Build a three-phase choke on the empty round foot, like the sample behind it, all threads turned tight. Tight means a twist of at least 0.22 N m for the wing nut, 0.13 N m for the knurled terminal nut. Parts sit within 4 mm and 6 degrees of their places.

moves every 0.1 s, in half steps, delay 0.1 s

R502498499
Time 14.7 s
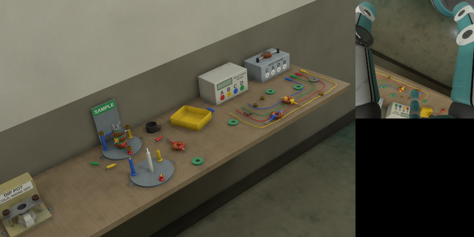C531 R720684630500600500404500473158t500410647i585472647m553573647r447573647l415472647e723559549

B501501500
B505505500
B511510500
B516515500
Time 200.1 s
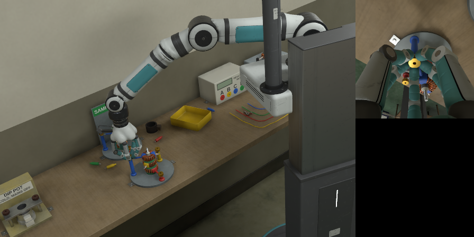C531 R415746594500600500596500528017t500484646i515495646m509514646r489513645l484495646e503630595

R504496499500520500500
hold
hold
R504496499500496500500t500505498i494502497m495495497r504495497l508502496
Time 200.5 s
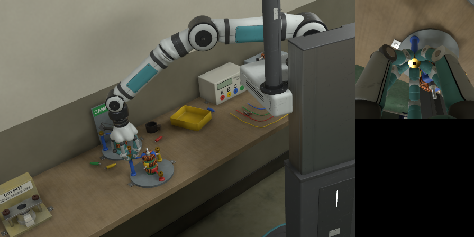C531 R415746594500600500598500519017t500484646i515495646m509514646r489513645l484495646e503630595

R504496499500490500500t500501500i499500500m499499500r501499500l501500500
R504496499500482500500t500499500i501500500m500501500r500501500l499500500
R504496499500470500500m500501500r500501500
R504496499500446500500t500500499i501500499m501501499r500501499l499500499
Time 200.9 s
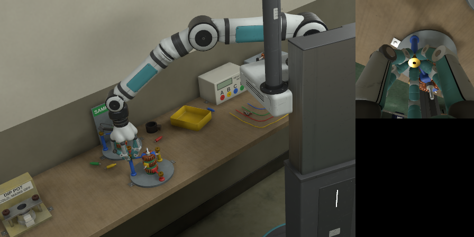C531 R416746594500600500595500533020t500482647i517495647m510515646r488515646l482494647e503629595

R502496499500422500500t500499499r499501499
R502496499500406500500m501501500r499501500l499500500
R503496501500398500500i500499500l499500500
R504496499500394500500r501499500
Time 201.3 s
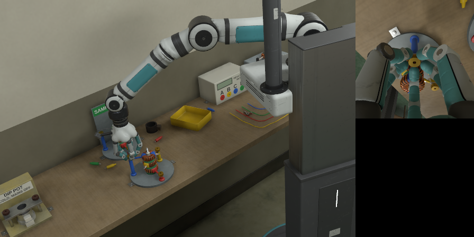C531 R416745594500600500554500584022t500481646i517495646m510516646r488515646l482494646e503629595

R504498499500394500500l500501500
R503498501500394500500l501500500
R503498501500394500500
R503498501500394500500
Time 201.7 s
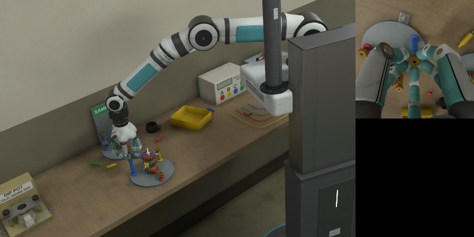C531 R416745594500600500488500599022t500481646i518494646m511516646r489514645l482494646e503629595

R502498499500394500500
R502496499500394500500
R504496499500392500500
R504498499500392500500
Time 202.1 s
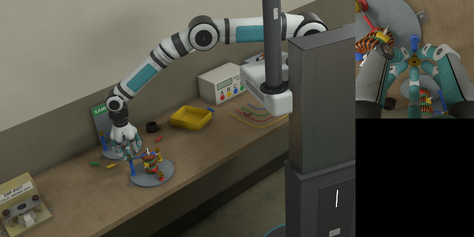C531 R415745594500600500421500561022t500481646i518494646m511516646r489514645l482494646e503629595

R503498501500394500500
R503498501500394500500
R503498501500394500500
R503498501500394500500
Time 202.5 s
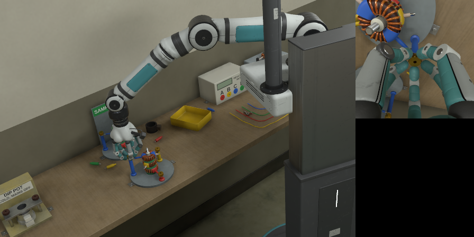C531 R416745594500600500403500476022t500481646i518494646m511516646r489514645l482494646e503629595

R503496501500394500500
R503496501500394500500
R502498499500394500500
R504498499500392500500
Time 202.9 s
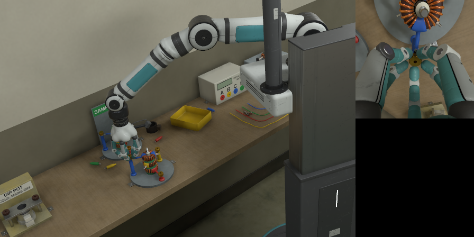C531 R415745594500600500449500414022t500481646i518494646m511516646r489514645l482494646e503629595

R504498499500392500500
R503498501501394502500
R503498501501394502500
R503498498500394500500
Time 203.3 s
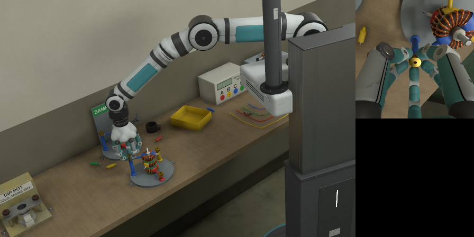C531 R416745594500600500526500404022t500481646i518494646m511516646r488514645l482494646e503629595

R503500498500394500500
R503500501500394500500
R503498501500404500500i501500500l499500500
R503498501500420500500
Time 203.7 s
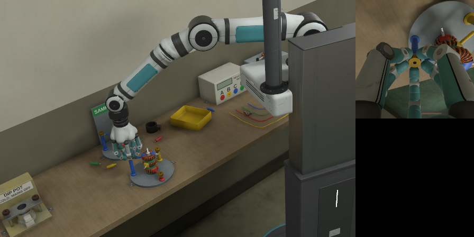C531 R415746594500600500586500449022t500481646i518494646m511516646r488514646l482494646e503630595

R504498499501450502500
hold
R503496501500496500500
hold
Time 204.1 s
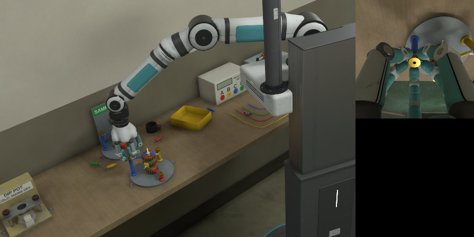C531 R416746594500600500595500469022t500481646i518494646m511516646r488515646l481494646e503629595

hold
R502498499500504500500m501499500r499502501
R502498499500510500500t500503500i496501500m499497500l503501500
R503500501500518500500t500504501m498496501l504502501
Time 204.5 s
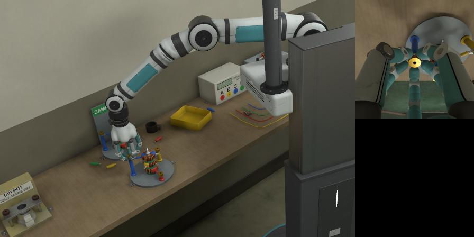C531 R415746594500600500594500466022t500481646i518494646m511515646r488516646l482494646e503630595

R504500499500528500500i496501500
R504498499500554500500t500499500i495502500m500501500l501500500
R504500499500578500500t500503498i497502498m496496497r503497499l505501497
R504500499500594500500t500506496i493504495m493492494r505494496l510502494
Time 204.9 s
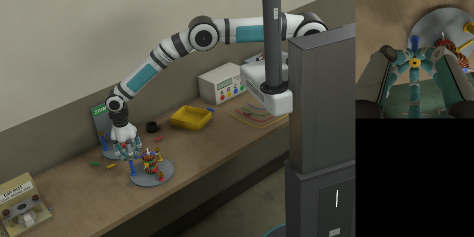C531 R416746594500600500575500433021t500483647i515494647m511514647r488516646l483495647e503630595

R503498498500602500500t500509495i489505492m491489492r508490494l514504492
R503498498501606502500t500508496l513504493
R502496499501606502500r506492495
R502496499500606500500i490505494
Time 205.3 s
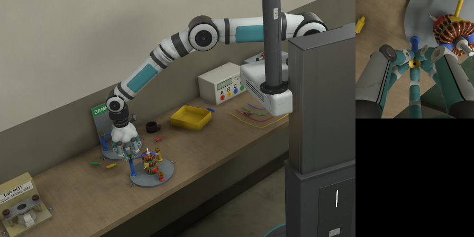C531 R416746594500600500506500400017t500485646i514494646m511513646r490514645l484495646e503629595

R502496499498608501500r505492495
R502496499498608501500
R500496500500606500500
R500496500500606500500
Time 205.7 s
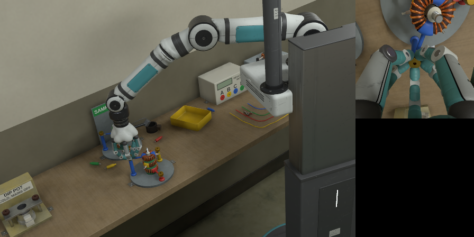C531 R416746594500600500433500426017t500485646i514494646m511513646r490514645l484495646e503630595

R500496500501606502500
R500496500501608502500
R501496502500608500500
R501496502498606501500
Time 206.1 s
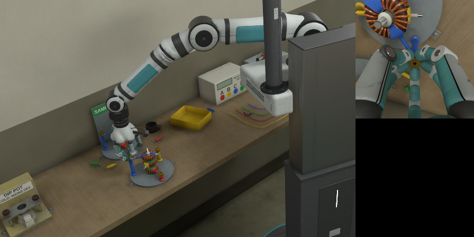C531 R416746594500600500401500486017t500485646i514494646m511513646r490514645l484495646e503630595

R501496502499606503500
R501496502501606502500
R501496502500606500500
R501496502500608500500
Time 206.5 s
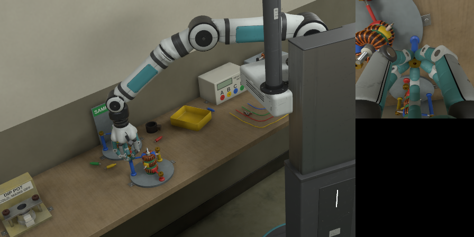C531 R416746594500600500427500568017t500485646i514494646m511513646r490514645l484495646e503630595

R502496503500608500500
R502496503501606502500
R504496502501606502500i491505495r504492495
R504496502500606500500
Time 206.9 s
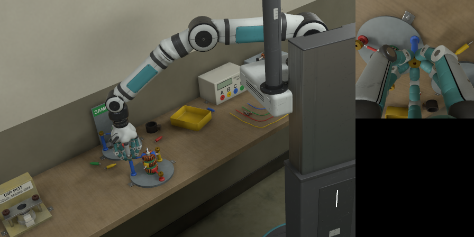C531 R416746594500600500498500600017t500485646i514494646m511513646r490514645l484495646e503630595

R504496502500606500500
R504496502500608500500
R504496502501608502500
R504496502501606502500
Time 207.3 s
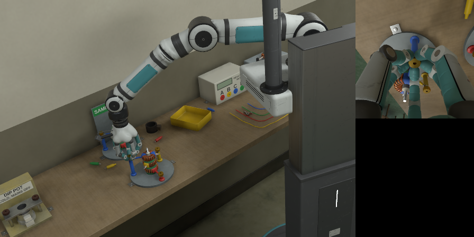C531 R415746594500600500571500571017t500485646i514494646m511513646r489514645l484495646e503630595

R506496501500594500500
R506496501500580500500
R504496499500550500500
R504496499500520500500
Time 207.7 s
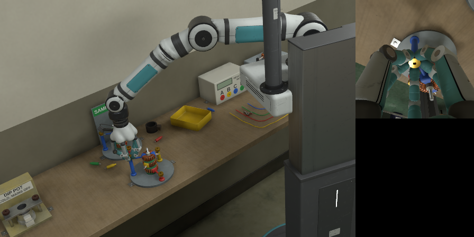C531 R415746594500600500598500521017t500485646i514494646m511513646r489514645l484495646e503630595

hold
hold
R504496499500496500500t500505497i495503497m495494496r503495497l508502496
R504496499500490500500t500501500i499501500m499499500r501499500l501500500
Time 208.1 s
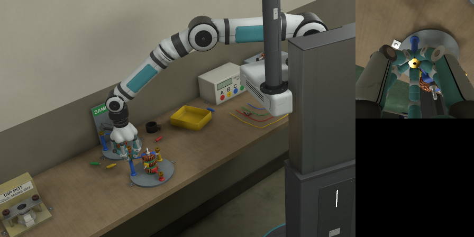C531 R415746594500600500598500520017t500484646i514494646m511513646r489514645l484495647e503630595

R504496499500482500500t500499500i501500500m500501500r500501500l499500500
R504496499500470500500m500501500r500501500
R504496499500446500500t500499499i501500499m501501499r499501499l499500499
R503496501500422500500
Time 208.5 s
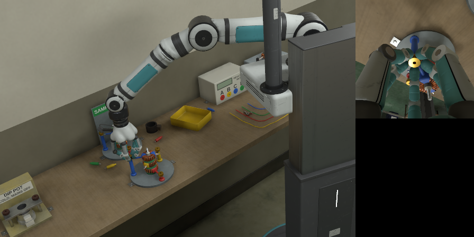C531 R416746594500600500590500543021t500482647i516494646m511514646r489515645l482494647e503629595

R503496501500406500500t500499500i501499500m501501500r499501500l499500500
R503496501500398500500t500500499l499500500
R504496499500394500500r501500500
R503498498500394500500r501499500
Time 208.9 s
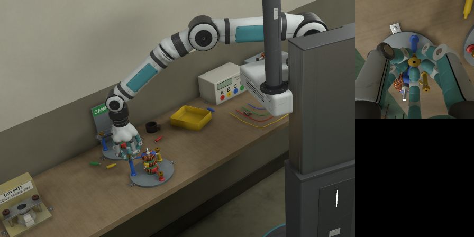C531 R416745594500600500537500593023t500481646i517493646m512515646r488516645l481494647e503629595

R502498499500394500500r502498500
R503498501500394500500r501498500
R503496501500394500500t500500501
R503496501500394500500
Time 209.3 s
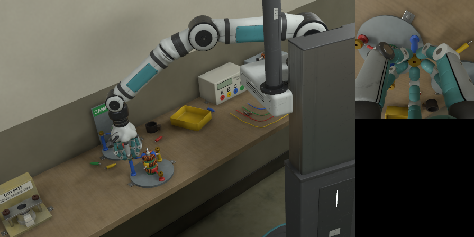C531 R416745594500600500460500592021t500481646i517493646m512515646r489514645l481494647e503629595

R503498501500394500500
R503498501500392500500
R504498499500392500500
R504498499500394500500
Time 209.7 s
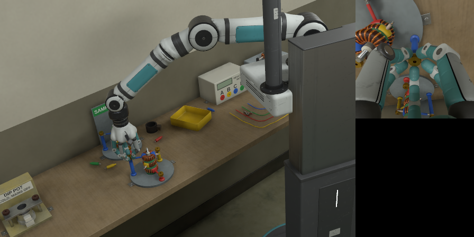C531 R416745594500600500406500535021t500481646i518493646m512515646r489514645l481494647e503629595

R502498499500394500500i499500499
R502498499500394500500
R503498501500394500500
R503496501500394500500
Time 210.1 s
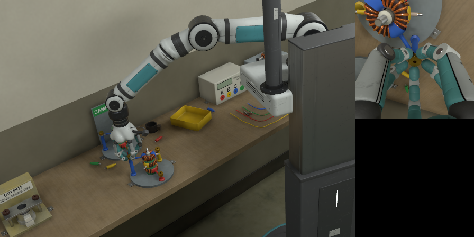C531 R416746594500600500409500458021t500481646i517493646m512515646r489514645l481494647e503629595

R503496501500394500500
R504498499500394500500i499500500
R504498499500394500500
R504498499501392502500
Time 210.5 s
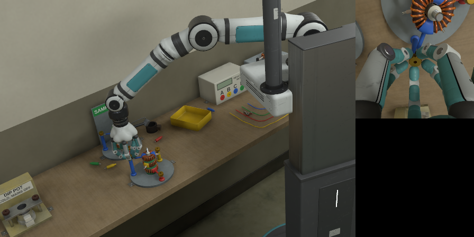C531 R416745594500600500457500410022t500481646i518493646m512515646r488514645l481494647e503629595

R504498499501392502500
R502498499500394500500r502500500
R502500499500394500500
R503500501500394500500r502499499
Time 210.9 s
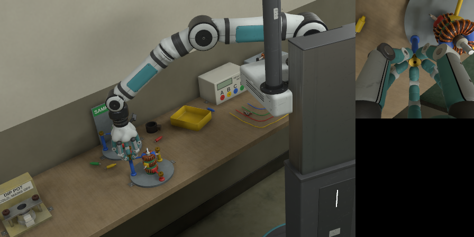C531 R416746594500600500535500406022t500481646i517493646m512515646r489514645l481494647e503629595

R503498501500394500500r502499499
R503498501500404500500
R504498499500420500500
R504498499501450502500
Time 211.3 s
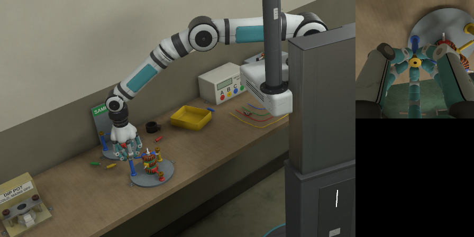C531 R416746594500600500592500460022t500481646i517493646m512515646r489514645l481494647e503630595

hold
Rr502499499
R503498501500500500500
hold
Ri500501501m499500500r500502501l501500500
R503496501500504500500t500504500i497502500m497497500r499502501l504501500
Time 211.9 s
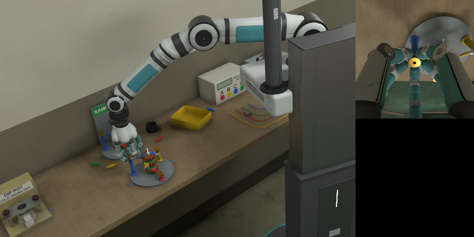C531 R416746594500600500595500469021t500481646i517493646m512515646r490514645l481494647e503629595

R503496501500508500500i496502500l505502500
R503498501500514500500t500503500i495502500m497496500r499501501l505502500
R503498501500524500500t500502499i497502498m498497498r501498499l503501498
R504500499500548500500t500507496i491504494m494492494r505492496l510502494
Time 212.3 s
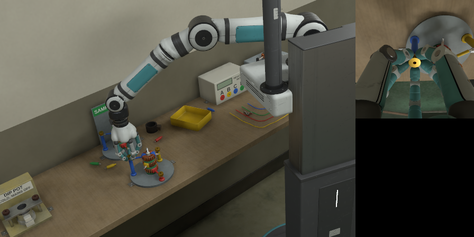C531 R416746594500600500593500463020t500483647i516494647m511514647r489516646l483495648e503629595

R504500499500574500500t500511493i485506489m490486489r509487491l517504489
R502498499500594500500t500512493i483506489m489485489r510486491l519505489
R502496499500602500500l518505489
R502496499500606500500r508487492
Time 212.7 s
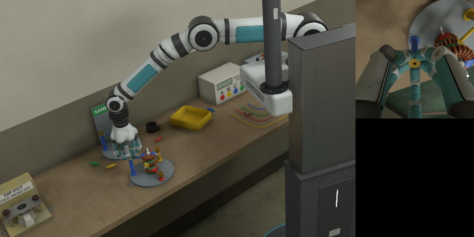C531 R416746594500600500563500423017t500485646i514494646m510513646r490514645l484495646e503630595

R502496499501608502500
R502496499501608502500i484507490
R502496499498606501500
R502496499498606501500
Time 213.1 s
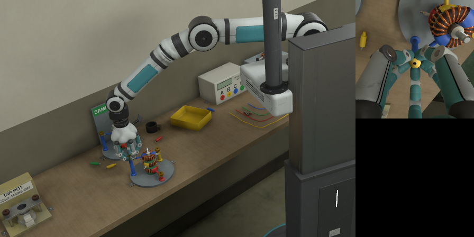C531 R416746594500600500489501401016t500485646i514494646m510513646r491514645l485495646e503630595

R502496499500608500500
R502496499500608500500
R501496502500608500500
R501496502501608502500
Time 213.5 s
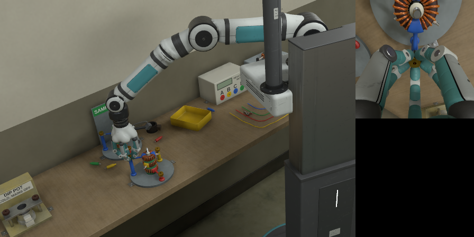C531 R416746594500600500415500447016t500485646i514494646m510513646r491514645l485495646e503630595

R501496502501608502500
R501496502500606500500i485508490l517504490
R501496502498606501500
R501496502499608503500
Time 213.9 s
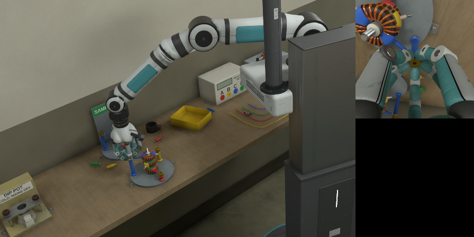C531 R416746594500600500403500524016t500485646i514494646m510513646r491514645l485495646e503630595

R501496502500608500500
R501496502500608500500
R503496501500608500500
R504496502501608502500
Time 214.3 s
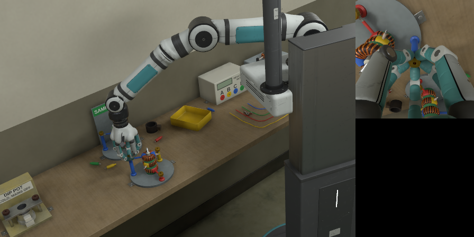C531 R416746594500600500450500587016t500485646i514494646m510513646r491514645l485495646e503630595

R504496502501608502500
R504496502500606500500
R504496502500596500500
R504496502500582500500i484509489m487488489r505486492l518501490
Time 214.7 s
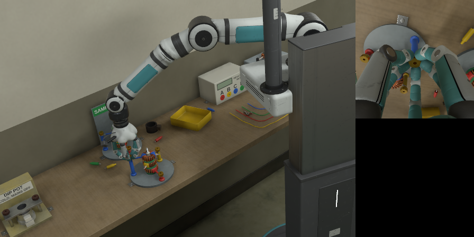C531 R416746594500600500526500597017t500484646i514493646m512511646r492515645l484497646e503630595

R503496501500552500500i486511490m485490490r503485492l519497490
hold
Ri487513491m483492491l520495490
Ri487514490r502485492l520494489
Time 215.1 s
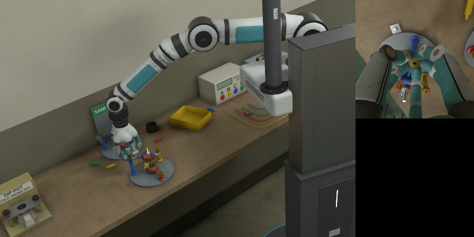C531 R415746594500600500554500584016t500484646i513492645m513509645r493515645l484498646e503630595

hold
Rt501512493m483492490l520494489
hold
R506494501
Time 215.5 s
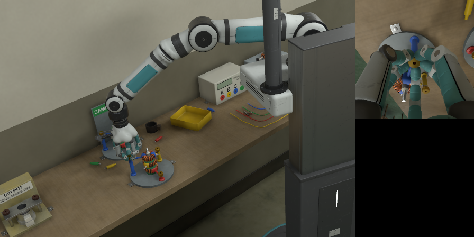C531 R415746594500600500554500584016t500484646i514494646m511511646r491514645l484496646e503630595

hold
hold
R506494501500516500500t501512493i486511491m483492490l521495489
R504494499500534500500
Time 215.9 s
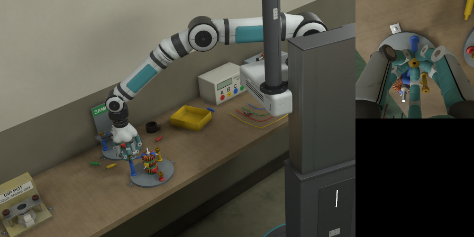C531 R415746594500600500553500585016t500484646i514495646m511511646r490514645l484495646e503630595

R504494499501564502500
R504494499501590502500
R507494500500594500500i487510491m482493490r505485492l516505490
R509494499500580500500t501511494i489509492m482492490r505482491l510515492
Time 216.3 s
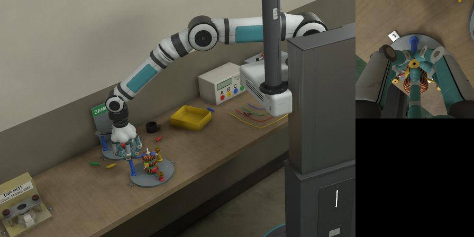C531 R415746594499600500588500547016t500485645i512495645m511510645r491516646l491486644e503629595

R508496495500548500500i491507493m484493490
Ri492506494m486493491
Rr502480490
Rl512513491
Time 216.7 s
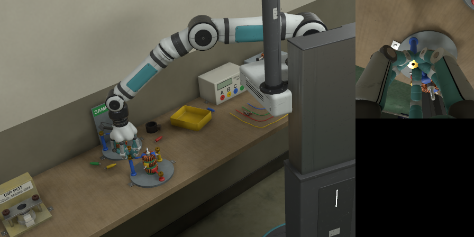C531 R415746595499600501598501520015t500486645i511497644m508511645r492517646l490487644e503629595

R503496498500500500500i493506495r501479490
hold
Ri494505496m486494492r501478489l514512490
Ri495504497
R503498498500500500500
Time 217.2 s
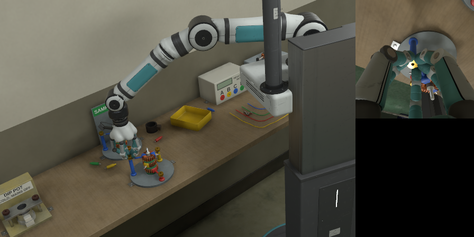C531 R415745595499600501598501521015t500487645i510499644m506512645r490518647l488487645e503629595

Ri496503498m488494493r501477489
Ri497503498l515513489
Ri497502498r502477488
R503498498500500500500
Rl514513489
Ri498502499
Ri498501499
R503498498m490494494
Rt500504497i499500499m494497497r504487494l506508495
R503498498t500500499i500501500m499500500r500499500l499501500
Rt500498500i501500500m500501500r500501500l497501501
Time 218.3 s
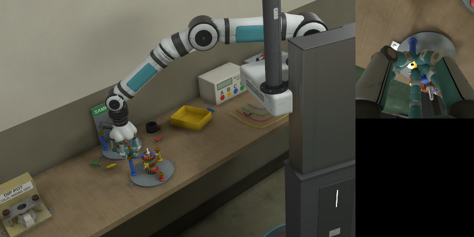C531 R415745595499600501598501522016t500487644i510499644m506512645r490519647l488487644e503630596

Rm500501500r499500500l497501501
Rt500498500i501500500m500501499r499500499l497501500
Rt500498500i502500500m500501499
Rt500497500i503499500m501502499r497501499l497500499
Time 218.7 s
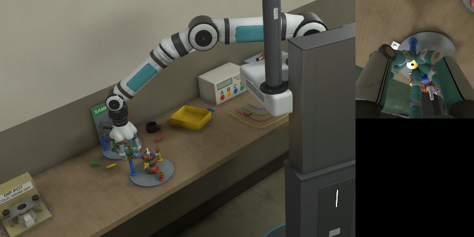C531 R415745595499600501598501521019t500485644i511499644m507514645r490520647l484487645e503630595

Rt500498500l499500500
hold
Rt500499501i502499501m501501501r500500501l500501501
Rt500497501i505497501m503501501r500498500l499504501
Rt500497502i505497502m503501502r501497500l497505501
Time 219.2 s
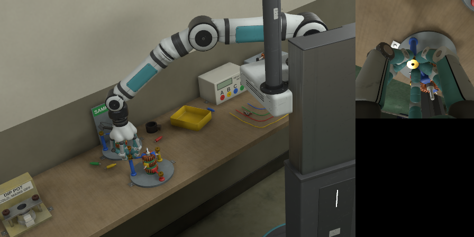C531 R415745595499600501598501521023t500483644i514498644m508515645r487521647l483487645e503630595

Rl498503501
R504498499t500498501i503498502m502501501r501497500l496504501
R508498495499498498500t500499501l500503501
R509498492499492498500r500497499l500504500
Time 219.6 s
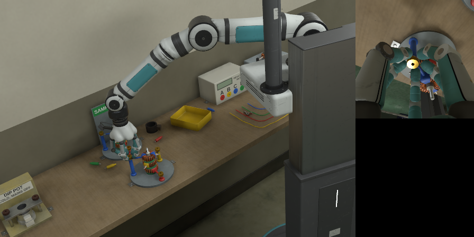C531 R415745595499600501598501521026t500480646i518495646m511516646r488519647l480491646e503630595

R506498494500480500500l501502500
R503496498500462500500r500499500l501500500
R503496501500440500500
R503496501500420500500
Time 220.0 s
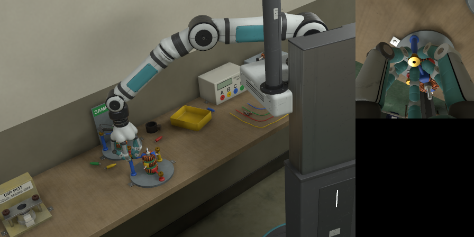C531 R416745594500600500591500542025t500479647i519494647m512517646r488516646l480494647e503629595

R503496501500404500500
R503498498500396500500
R503498498500394500500
R503498501500394500500
